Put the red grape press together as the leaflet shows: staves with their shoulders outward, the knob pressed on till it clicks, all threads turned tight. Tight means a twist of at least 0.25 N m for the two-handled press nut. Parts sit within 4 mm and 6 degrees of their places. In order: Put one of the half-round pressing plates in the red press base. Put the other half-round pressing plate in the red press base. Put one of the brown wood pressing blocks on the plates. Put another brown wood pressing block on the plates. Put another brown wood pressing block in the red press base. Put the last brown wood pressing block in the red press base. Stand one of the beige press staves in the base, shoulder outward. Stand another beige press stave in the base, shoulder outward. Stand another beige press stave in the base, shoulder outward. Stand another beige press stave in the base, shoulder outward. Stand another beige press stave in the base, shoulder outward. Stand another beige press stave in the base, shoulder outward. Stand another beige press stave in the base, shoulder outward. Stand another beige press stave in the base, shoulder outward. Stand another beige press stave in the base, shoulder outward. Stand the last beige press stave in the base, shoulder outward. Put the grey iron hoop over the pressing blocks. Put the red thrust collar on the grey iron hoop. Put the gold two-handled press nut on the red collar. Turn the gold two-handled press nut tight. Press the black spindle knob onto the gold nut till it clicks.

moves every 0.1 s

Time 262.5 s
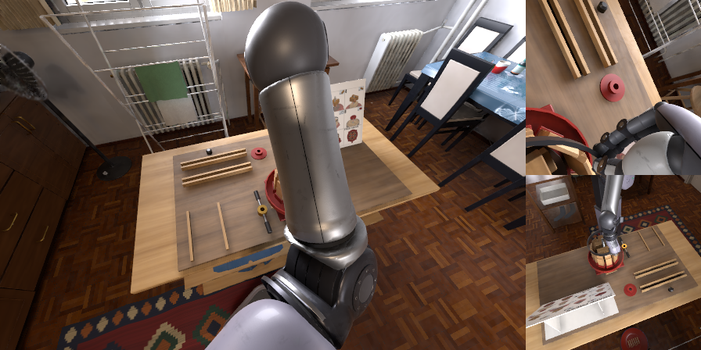C553 R522618371527591470453540579000t512533604i520543605m507546606r491531549e509524309 E454553

R498506499497505492500
R498511500497505492500
R498513500
R499513499
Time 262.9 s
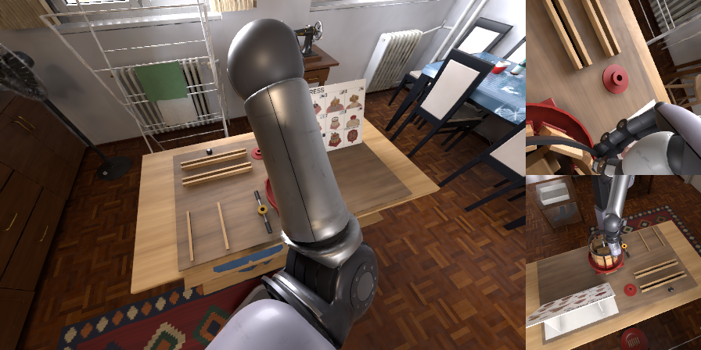C553 R522621371532588466460545580000t512533604i520543605m507546606r491531549e504528311 E454553

R501512498
R500510498
R500509498
R499508499
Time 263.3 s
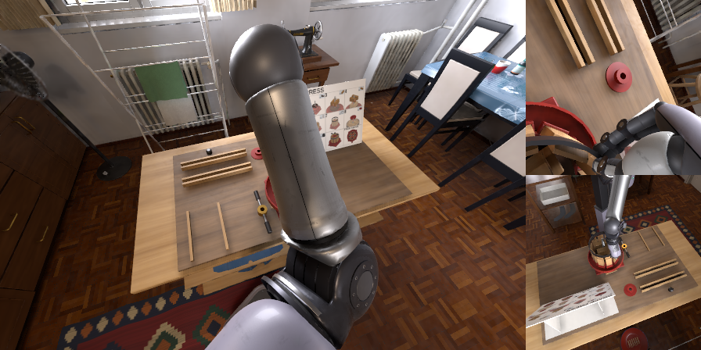C553 R522625371532588466460545580000t512533604i520543605m507546606r491531549e503529312 E454553

R500509499
R500509499
R500509498
R500509498
